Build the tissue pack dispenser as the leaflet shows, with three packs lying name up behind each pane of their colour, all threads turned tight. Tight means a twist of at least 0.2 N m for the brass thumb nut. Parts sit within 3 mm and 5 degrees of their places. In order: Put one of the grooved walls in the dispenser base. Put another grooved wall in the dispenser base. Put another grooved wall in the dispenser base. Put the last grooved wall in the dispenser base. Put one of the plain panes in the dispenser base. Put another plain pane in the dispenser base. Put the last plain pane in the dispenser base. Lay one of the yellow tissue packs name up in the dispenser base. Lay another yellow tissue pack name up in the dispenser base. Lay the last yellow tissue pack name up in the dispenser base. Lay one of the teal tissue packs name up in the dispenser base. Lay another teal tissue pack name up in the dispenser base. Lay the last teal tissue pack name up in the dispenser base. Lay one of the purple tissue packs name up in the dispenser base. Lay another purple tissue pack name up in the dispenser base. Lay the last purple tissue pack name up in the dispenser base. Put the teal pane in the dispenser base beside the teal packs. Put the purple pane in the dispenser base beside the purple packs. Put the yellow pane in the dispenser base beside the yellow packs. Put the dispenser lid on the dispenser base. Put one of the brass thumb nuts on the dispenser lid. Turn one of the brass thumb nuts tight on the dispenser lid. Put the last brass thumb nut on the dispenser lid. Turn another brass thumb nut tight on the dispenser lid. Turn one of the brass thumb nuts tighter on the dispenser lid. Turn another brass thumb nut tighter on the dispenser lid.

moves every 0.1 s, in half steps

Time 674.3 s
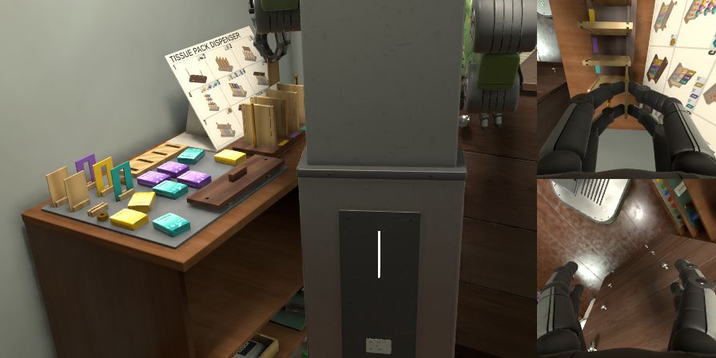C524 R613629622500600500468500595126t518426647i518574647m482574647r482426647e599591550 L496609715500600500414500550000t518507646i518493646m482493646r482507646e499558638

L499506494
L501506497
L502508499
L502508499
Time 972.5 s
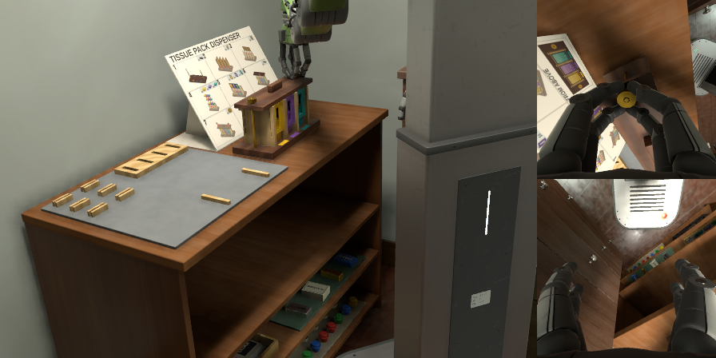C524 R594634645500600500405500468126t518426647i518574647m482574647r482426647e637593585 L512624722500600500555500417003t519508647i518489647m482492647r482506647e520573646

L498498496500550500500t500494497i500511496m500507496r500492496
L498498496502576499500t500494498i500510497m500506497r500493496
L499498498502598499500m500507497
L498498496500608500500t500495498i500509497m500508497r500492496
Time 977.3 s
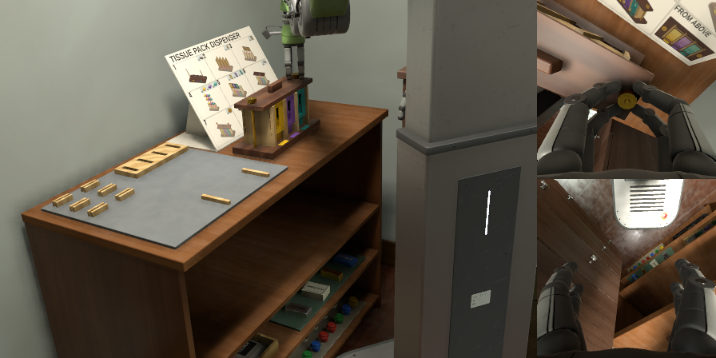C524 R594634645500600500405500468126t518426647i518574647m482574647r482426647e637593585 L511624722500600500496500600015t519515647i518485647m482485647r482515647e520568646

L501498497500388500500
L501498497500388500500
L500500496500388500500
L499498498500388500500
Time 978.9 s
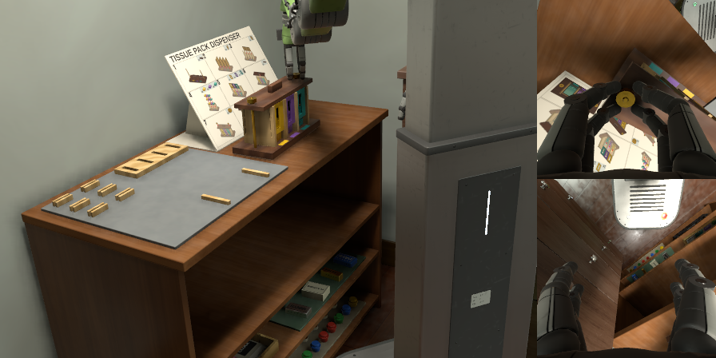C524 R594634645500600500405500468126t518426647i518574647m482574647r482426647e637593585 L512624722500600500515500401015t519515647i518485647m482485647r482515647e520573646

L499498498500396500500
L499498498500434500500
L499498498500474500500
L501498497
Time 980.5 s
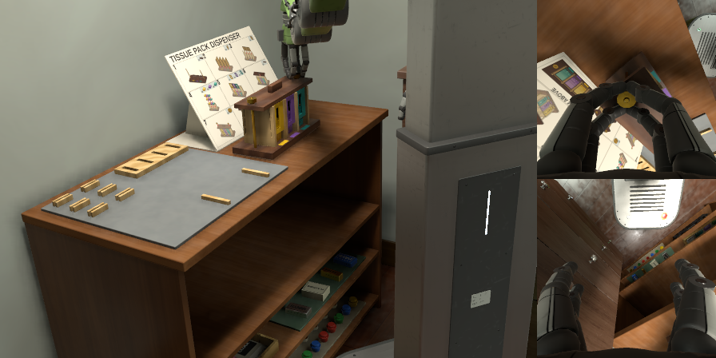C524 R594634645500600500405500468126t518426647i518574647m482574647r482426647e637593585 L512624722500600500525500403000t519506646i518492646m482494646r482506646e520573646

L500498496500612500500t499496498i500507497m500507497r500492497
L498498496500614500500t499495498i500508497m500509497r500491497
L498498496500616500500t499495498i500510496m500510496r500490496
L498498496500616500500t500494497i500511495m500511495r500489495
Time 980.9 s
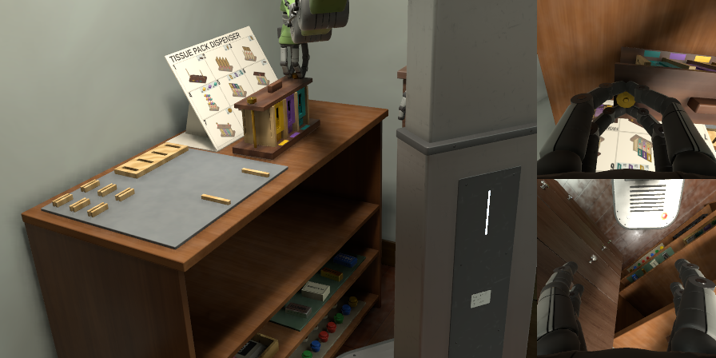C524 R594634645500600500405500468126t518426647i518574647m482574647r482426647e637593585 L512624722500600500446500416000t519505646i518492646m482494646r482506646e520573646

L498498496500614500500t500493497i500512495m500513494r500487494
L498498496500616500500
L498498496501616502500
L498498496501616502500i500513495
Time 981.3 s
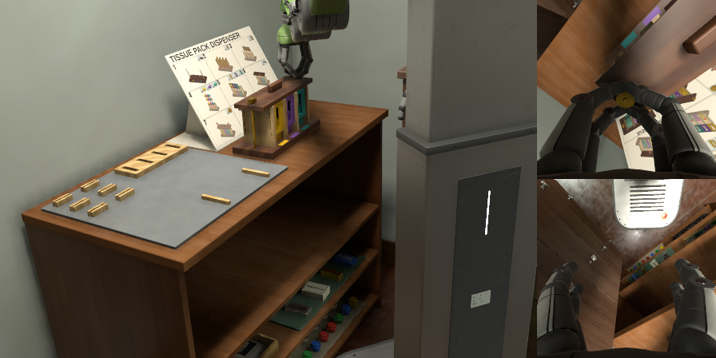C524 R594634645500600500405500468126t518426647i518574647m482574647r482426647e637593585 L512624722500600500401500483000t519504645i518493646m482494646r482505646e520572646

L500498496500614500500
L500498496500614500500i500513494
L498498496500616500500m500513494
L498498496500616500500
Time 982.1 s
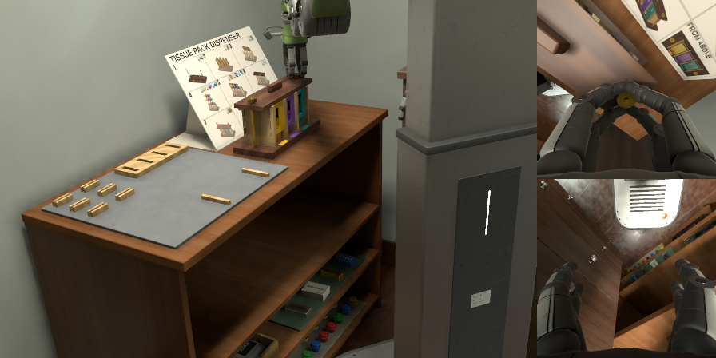C524 R594634645500600500405500468126t518426647i518574647m482574647r482426647e637593585 L512624722500600500492500600000t519505646i518493646m482495646r482506647e520568646

L497498495500616500500
L497498495500616500500
L498498496500616500500r500485493
L499498498500614500500t499494497i500510495m500510495r500487494
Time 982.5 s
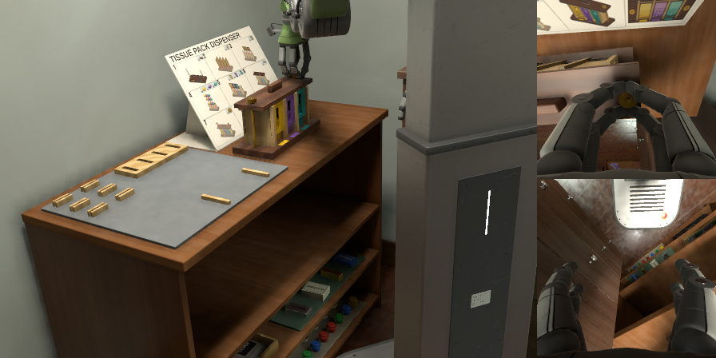C524 R594634645500600500405500468126t518426647i518574647m482574647r482426647e637593585 L512624722500600500560500580000t519504645i518493646m482496646r482507647e520566645

L500498500500614500500t499496498i500508496m500506497r500491496
L499498498500608500500t499495498i500509496m500506497r500489495
L498498496502570499500i500507497r500489495
L500498496502528499500m500505498
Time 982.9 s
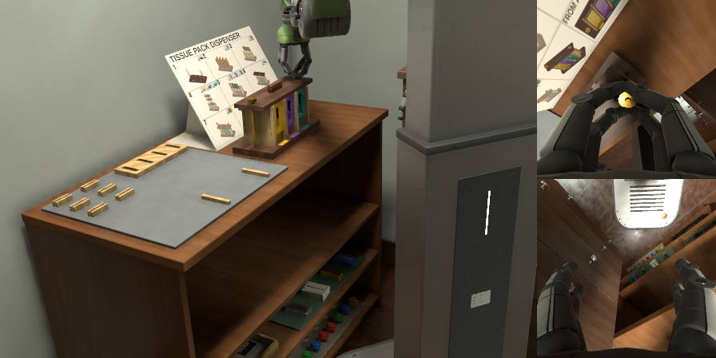C524 R594634645500600500405500468126t518426647i518574647m482574647r482426647e637593585 L511624722500600500599500512000t519502644i518493646m482498645r482508647e520563645

Lt499497499i500510496m500507497r500487494
Lt499496498i500512495m500508496r500485493
Lm500509496
Lt499499499i500508496m500504498r500490495
Lt499507501i500499499m500494500r500500498
Lt499512502i500493500m500488502r500507499
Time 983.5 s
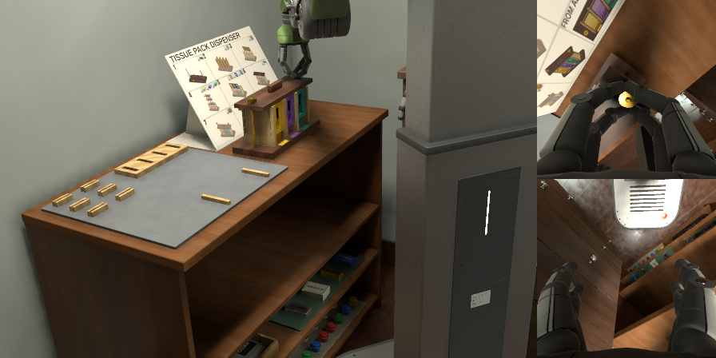C524 R594634645500600500405500468126t518426647i518574647m482574647r482426647e637593585 L511624722500600500600500510000t519504645i518491646m482496645r482509647e520563645

Lt499513502i500493500m500488501
Lt499513502i500494501m500491501r500507500
Lt499509501
Lt500501500
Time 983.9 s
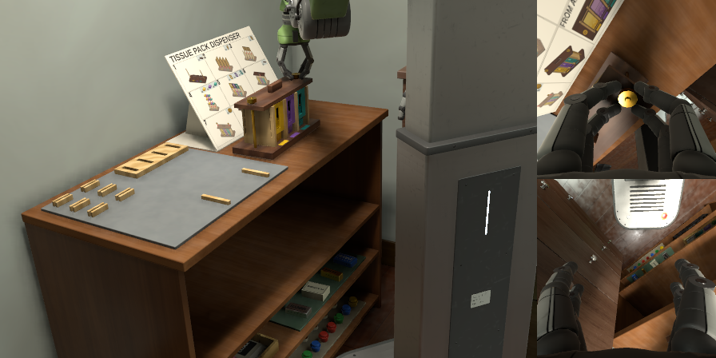C524 R594634645500600500405500468126t518426647i518574647m482574647r482426647e637593585 L511624722500600500600500509016t518517647i518485646m482485646r482515646e520563645

L499496498t500498500
L499484498t500497500
L499468498500496500500
L496454491500480500500t500499500
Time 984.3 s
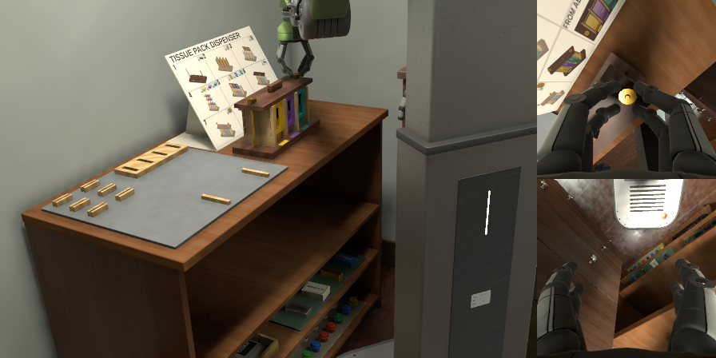C524 R594634645500600500405500468126t518426647i518574647m482574647r482426647e637593585 L511621722500600500599500510016t518517647i518484647m482484646r482516646e520562645

L495448485500460500500
L491456478500442500500
L488464475500432500500
L485474474500428500500
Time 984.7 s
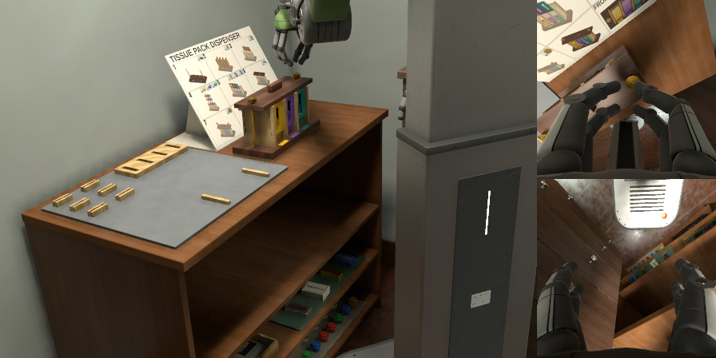C524 R594634645500600500405500468126t518426647i518574647m482574647r482426647e637593585 L510612718500600501589500546016t518516647i518484647m482484646r482516646e519562642

L486478476498428501500
L488482475497428499500
L487484473499428498500
L488486472500428500500
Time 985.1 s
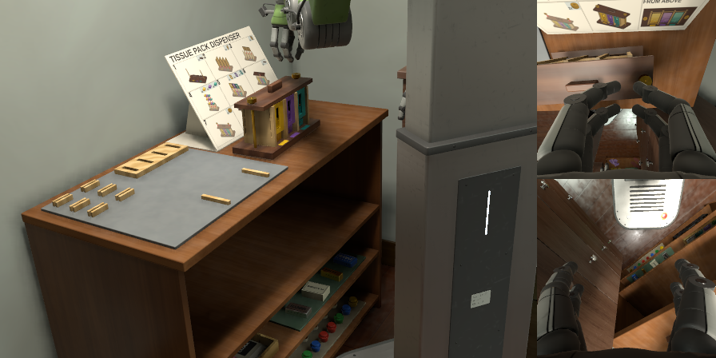C524 R594634645500600500405500468126t518426647i518574647m482574647r482426647e637593585 L507609714500600500558500581016t518516647i518484647m482484646r482516646e518564639

L488488470500428500500
L486490471500428500500
L486492471497428499500e494504483
L486494471497428499500e495494480
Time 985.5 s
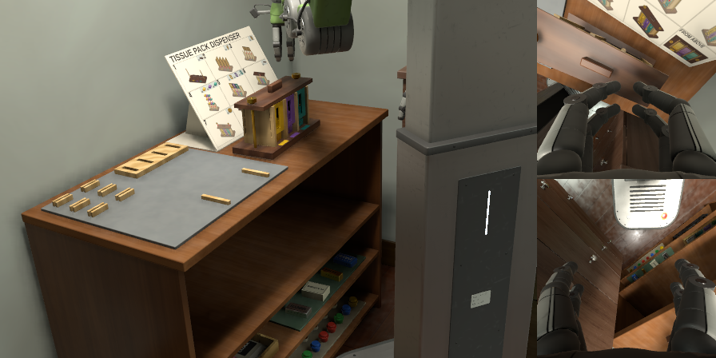C524 R594634645500600500405500468126t518426647i518574647m482574647r482426647e637593585 L504606708500600501503499600016t518516647i518484647m482484646r482516646e517567635

L485496470500428500500
L484500468500428500500
L484500468500428500500
L484500468500428500500
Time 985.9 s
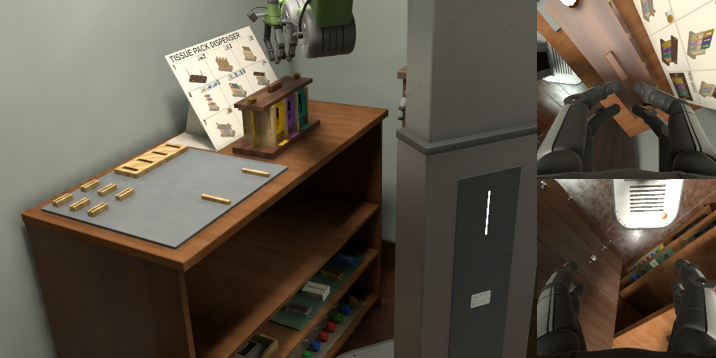C524 R594634645500600500405500468126t518426647i518574647m482574647r482426647e637593585 L501606702500600501452499588016t518516647i518484647m482484646r482516646e516569630

L484502468497428499500
L483506466497428499500
L481506467500428500500
L481506467500428500500
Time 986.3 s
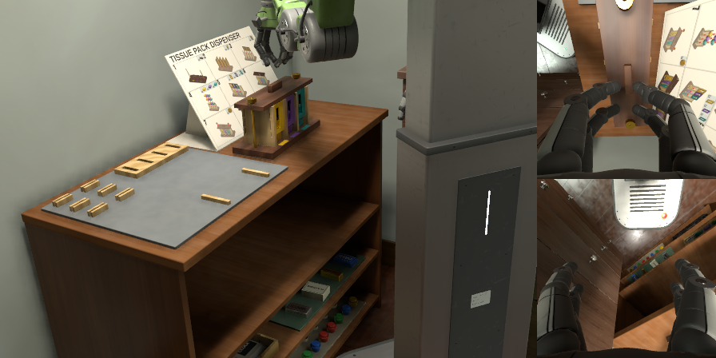C524 R594634645500600500405500468126t518426647i518574647m482574647r482426647e637593585 L497607695500600501414500551016t518516647i518484647m482484646r482516646e515573625

L483506466500428500500
L483508466499428498500
L483510466499428498500
L481510467498428501500
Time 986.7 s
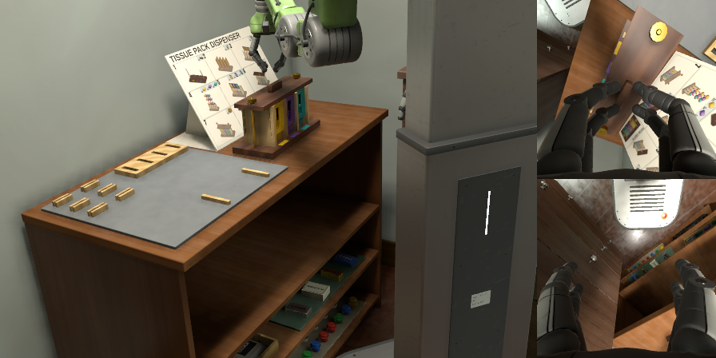C524 R594634645500600500405500468126t518426647i518574647m482574647r482426647e637593585 L494609688500600501400500501016t518516647i518484647m482484646r482516646e514575619

L481510467498426501500
L481508467500426500500
L482508469500428500500
L482508469500428500500
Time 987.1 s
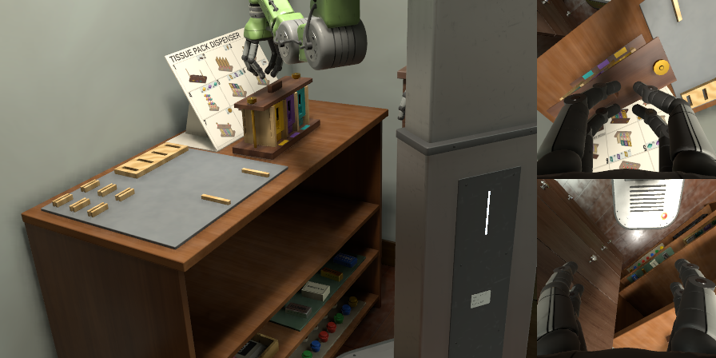C524 R594634645500600500405500468126t518426647i518574647m482574647r482426647e637593585 L489611682500600501413500450016t518516647i518484647m482484646r482516646e514577614

L482508469500428500500
L481510471500428500500
L482510473499428498500
L482510473499426498500
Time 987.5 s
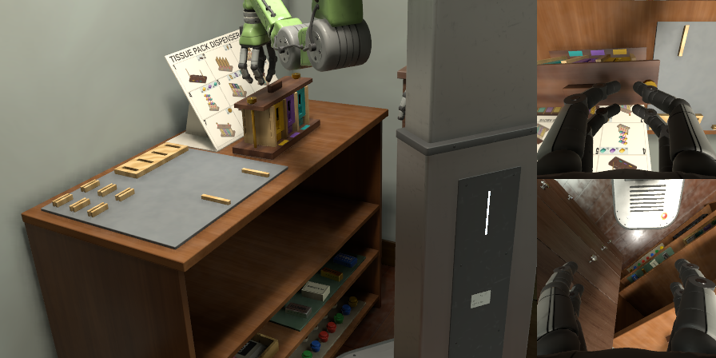C524 R594634645500600500405500468126t518426647i518574647m482574647r482426647e637593585 L486613676500600501450500413016t518516647i518484647m482484646r482516646e513579610

L482512473500426500500
L483514475500428500500
L483514475500428500500
L485516479500430500500
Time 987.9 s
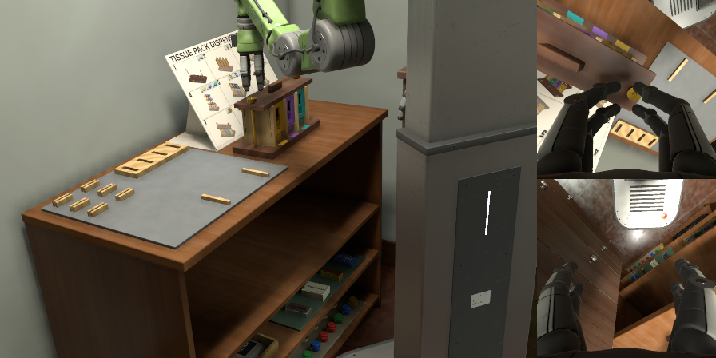C524 R594634645500600500405500468126t518426647i518574647m482574647r482426647e637593585 L482616671500600501501501400016t518516647i518484647m482484646r482516646e513582606

L486516480498436501500
L490512485500452500500
L494508492500470500500
L497504495500486500500
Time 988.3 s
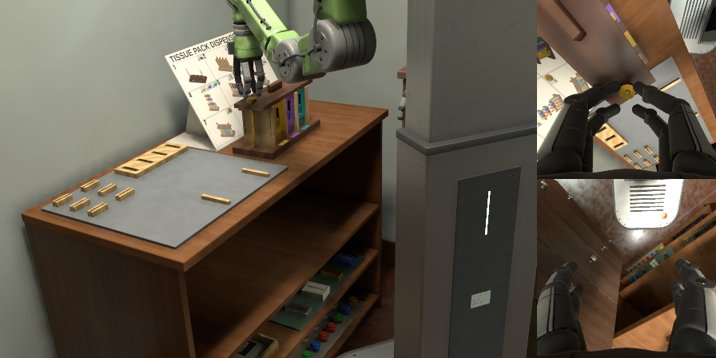C524 R594634645500600500405500468126t518426647i518574647m482574647r482426647e637593585 L479619668500600500536500407016t518516647i518484647m482484646r482516646e513585604

hold
hold
hold
hold
L502508499m500501500r500499500
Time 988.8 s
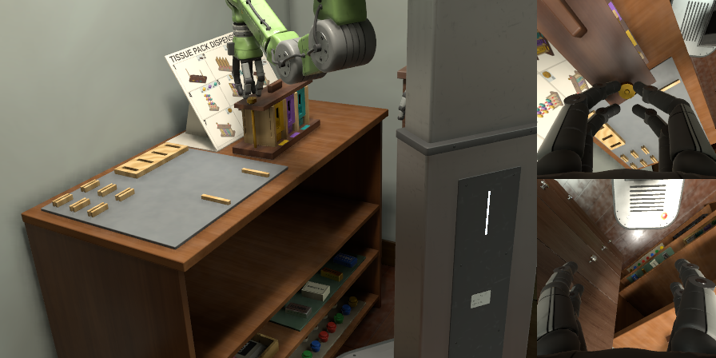C524 R594634645500600500405500468126t518426647i518574647m482574647r482426647e637593585 L479620668500600500538500408016t518516647i518484647m482484646r482516646e513585604

L504518498
L504522498e503512496
L504520498e504506494
L504512498
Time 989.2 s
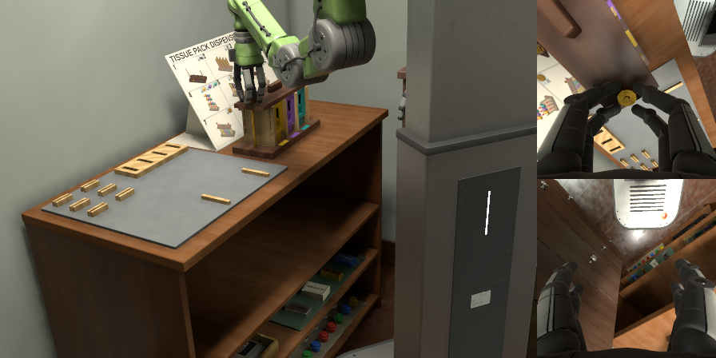C524 R594634645500600500405500468126t518426647i518574647m482574647r482426647e637593585 L480624668500600500538500407016t518516647i518484647m482485646r482516646e513587604

hold
hold
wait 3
L501498497500502500500t500495500i500505500m500504500r500497500
Lr500496500
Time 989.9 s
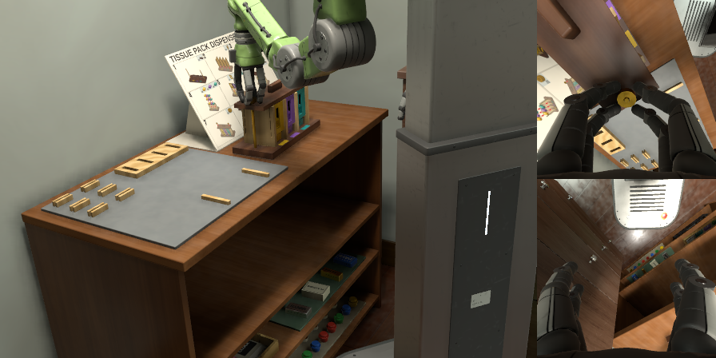C524 R594634645500600500405500468126t518426647i518574647m482574647r482426647e637593585 L480624668500600500537500407014t518515647i518485647m482485646r482515646e513587603

L502498499500504500500t500495500i500505500m500504500
Re500502500 L500498500500506500500t500495500i500506500m500504500r500496500e501490497
Re500504500 L499498498500508500500t500495500i500506500m500504501r500496501e503488496
L501500497500512500500t500499500i500506500m500504501r500496501
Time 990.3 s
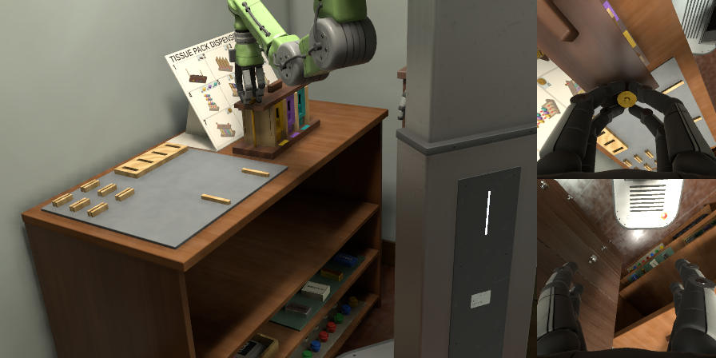C524 R594634645500600500405500468126t518426647i518574647m482574647r482426647e637593585 L480624668500600500534500406003t518509647i518490647m482490647r482511646e513586603

L501500497500528500500i500501499m500505500r500495500
L501500497500550500500t500498499i500504498m500502499r500498499
L499500498501578502500t500494498i500508497m500506497r500494497
L499500498501598502500t500492497i500512495m500509495r500491495
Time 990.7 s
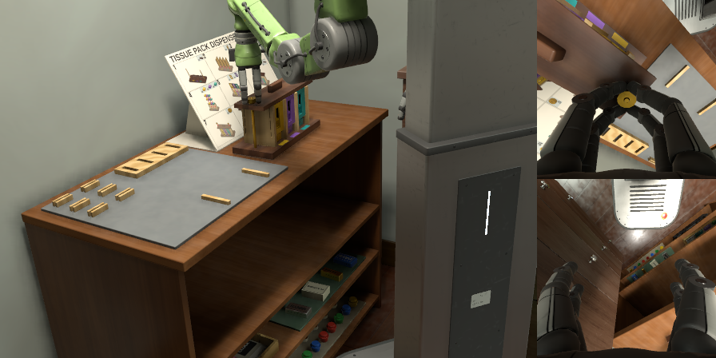C524 R594634645500600500405500468126t518426647i518574647m482574647r482426647e637593585 L480624668500600500499500400000t518507646i518493647m482494646r482507646e514584603

L501498497500608500500t500492497i500512495m500510495r500490495
L500498496500612500500t500492496i500513494m500510495r500489495
L499498498500612500500t500492496i500514493m500511494r500488494
L499498498500612500500
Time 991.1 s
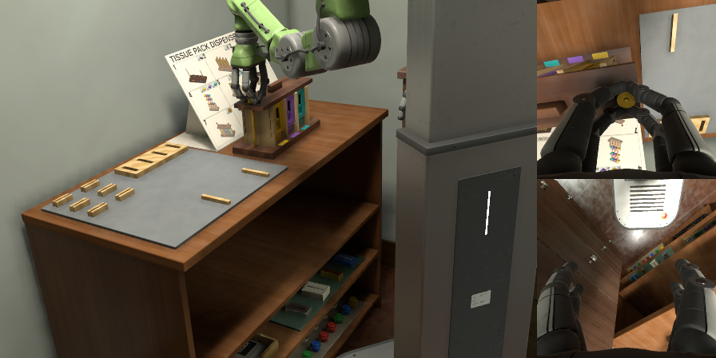C524 R594634645500600500405500468126t518426647i518574647m482574647r482426647e637593585 L480624668500600500428500431000t519505646i518493647m482495645r482507646e514581602

L499498498501612502500m500511495
L499498498501612502500
L499498498500612500500
L499498498500612500500t500494497i500512494m500509496r500490496
